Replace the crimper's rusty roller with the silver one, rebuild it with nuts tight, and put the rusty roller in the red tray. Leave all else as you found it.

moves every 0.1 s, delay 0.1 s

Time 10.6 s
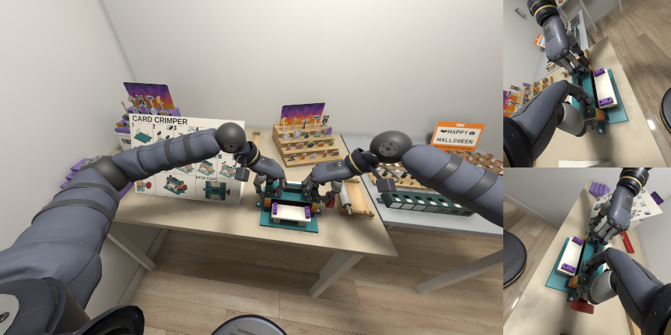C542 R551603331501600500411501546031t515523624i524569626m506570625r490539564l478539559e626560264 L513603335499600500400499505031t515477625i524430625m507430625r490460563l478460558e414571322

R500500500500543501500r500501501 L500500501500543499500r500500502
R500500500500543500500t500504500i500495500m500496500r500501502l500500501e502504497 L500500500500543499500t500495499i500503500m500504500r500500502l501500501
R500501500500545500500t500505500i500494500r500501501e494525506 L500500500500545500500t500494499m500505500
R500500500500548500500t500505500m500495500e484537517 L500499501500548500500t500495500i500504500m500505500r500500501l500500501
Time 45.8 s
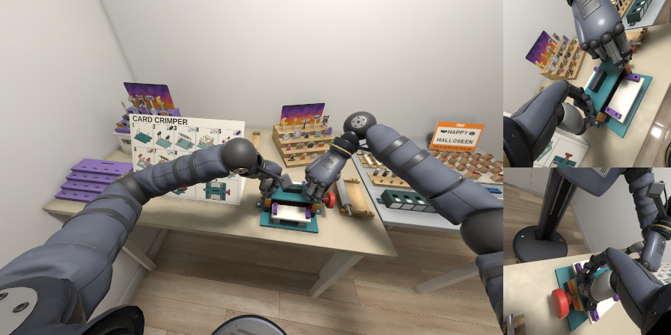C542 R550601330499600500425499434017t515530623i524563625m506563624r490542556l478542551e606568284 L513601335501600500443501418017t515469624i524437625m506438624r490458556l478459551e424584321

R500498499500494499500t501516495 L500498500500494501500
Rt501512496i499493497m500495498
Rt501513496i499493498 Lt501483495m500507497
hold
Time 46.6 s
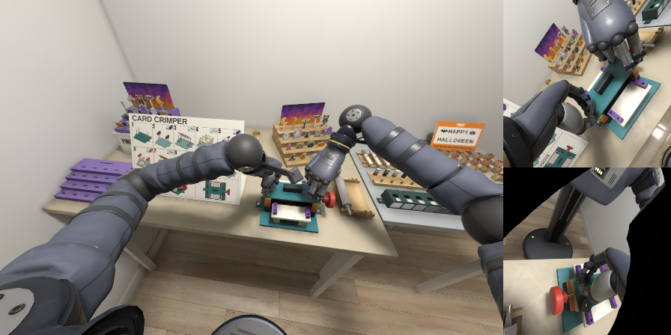C542 R551596330500600500427500431017t515531623i524563625m506563624r490543556l478542551e606562285 L513596335500600500445500416017t516469624i524437625m506438624r490457556l478459551e426581323

R519491493500518500500 L486493496499522500500t502481494i498509497m500508497
R531496489500528500500 L479497494499533499500i498510497
R540499486500535501500 L474499492499541499500t502481493m500509496
R545501484500539501500 L472501491499545499500
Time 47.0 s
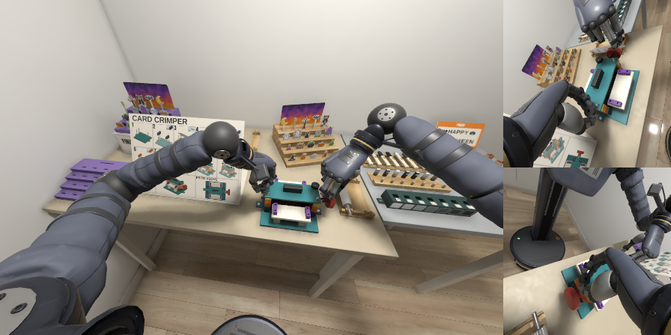C542 R563594326500600500407500464017t515531623i524563625m506563624r490543556l478542551e620562271 L504594333500600499413499450017t516469624i524436625m506437625r490457556l478459551e411580317

R543505484500538501500t502515495i498491497m500494498 L473503492499545499500
R535515487500532501500t502518494i498490496m500493497 L476508494499542499500
R524526492500522500500t502520493i498489496m499491496 L480518496499534499500
R511538496500510500500t502518494m499492497 L487534498499518499500
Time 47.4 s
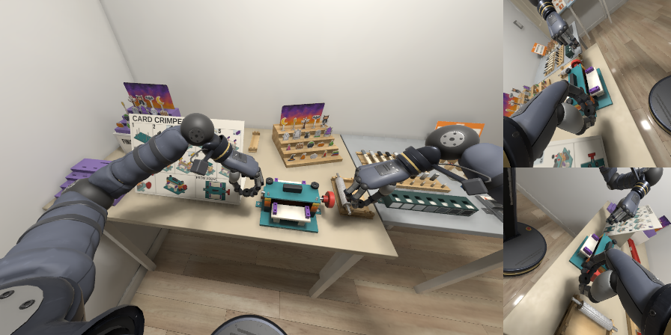C542 R579600321499600500401499512017t514531623i524563624m506563624r490543556l478542551e632565250 L494598330501600498400501509017t516469623i524436625m506437625r490457556l478459551e402582312

R503545499t502516495i498491497m500494498 L493547499
R500545500t502512497i499493498m501496499 L497550499
R500539500 L499545500
R500530500m500495498 L500535500
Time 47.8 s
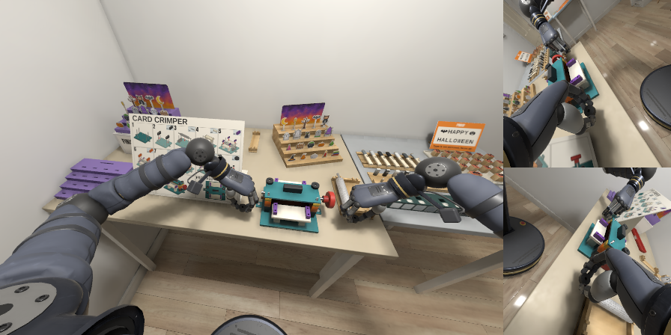C542 R580619320499600500401499514017t515530624i524563625m506563624r490543556l478542551e632572247 L492618329501600497401501513017t516469623i524436625m506437625r490457556l478459551e399589305

R500519500e499504500 L500522500
R500509500e500499500 L500510500t501482494
hold
hold
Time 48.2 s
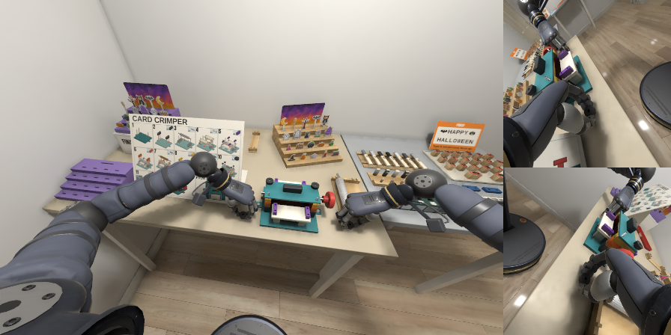C542 R580625320499600500401499513017t515530624i524563625m506563624r490543556l478542551e632573247 L492625330501600497401501513017t516469623i524436625m506437625r490457556l478459551e398591304

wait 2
R500504500501500500500 L500502500501500500500
R500508500t501510497i499494498m500496498 L499504500
R500506499t500503499i499498499m500499499 L499506499
Rt500499500i500501500m500501500 L500505500501500499500t501486496i499508498m500506498
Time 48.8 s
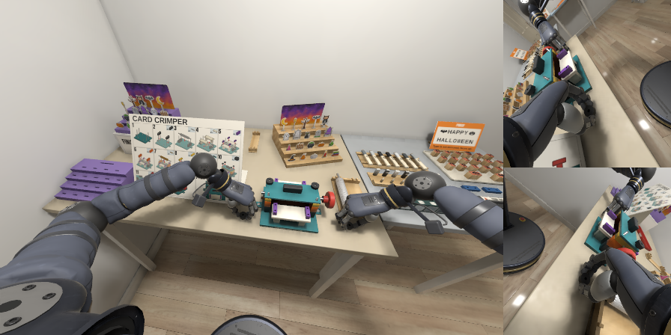C542 R580627320499600501401498513018t515530624i524563625m506563624r490543556l478542551e632574246 L492626330501600498401501513017t516469623i524436625m506438624r490457556l478459551e398592303

Rt500498500i500502500m500502500 L500503500t500495499i500503499m500502499
Rt500497500i500503500m500503500 Lt500501500i500499500m500499500
R500501500t500496500i500504500m500504500 Lt500502500i500498500m500498500
Rt500493501i500506501m500507501r500498504l500498504 Lt500503500i499497500m500497500
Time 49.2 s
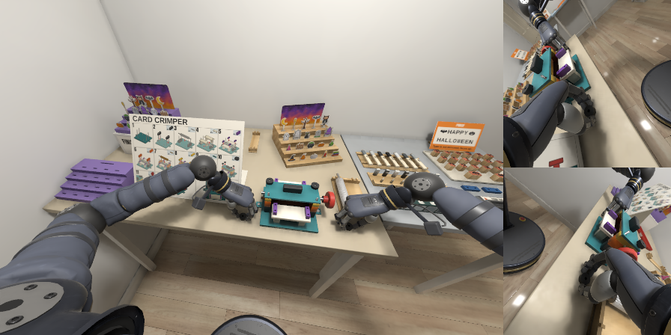C542 R580627320499600501401499513023t514528623i524566625m506566624r490543556l478542551e632574246 L492627330502600499401502513020t516470624i524435625m506436625r490457556l478459551e398592303

Rt501491501m500505501r500499503l500499503 Lt500504500i499496500m500496500
Rt501491501r500498506l501498505 Lt500508500i500493500m500493500r500500503l500500503
Rt501493501i499501500r500499504l501500503 Lt500509500i500496500r500501504l500501503
Rt500495501i499501500r500500504l500500503 Lt500508501r500502507l501502506
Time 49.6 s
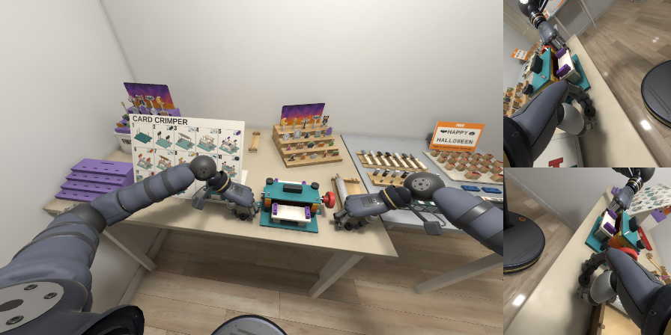C542 R580627320499600501401499513035t515521624i524571626m506571625r490541561l478540555e632574246 L492627329502600499401502513031t515475624i524429625m506430625r490458558l478459553e398592303

Rr500500502l500500502 Lt499506501r500501504
R501500500m500501500r500500502 Lr500499503l500500503
R501492500r500500502l500500501 Lr500500502l500500502
R500481500t500499500r500500502l500500501 L500499501i500499500r500500502
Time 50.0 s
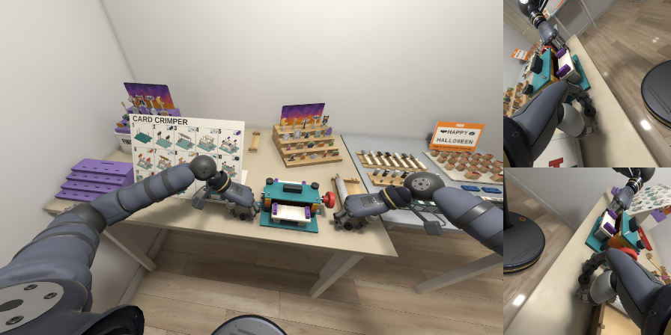C542 R580626320499600501401499513039t515518625i523572626m506572625r490541564l478540558e632573246 L492627329502600499401502513038t515481624i523428625m506428625r490458563l478460558e398592303

R499469500t500502500r500499501 L500491500t499501500
R500461500t500503499r500499501 L500480500t500498500r500501501l501500501
R500458500t500503500l501499501 L499468500t500497500
R499458500t500502500 L500461499t500497500r500501501
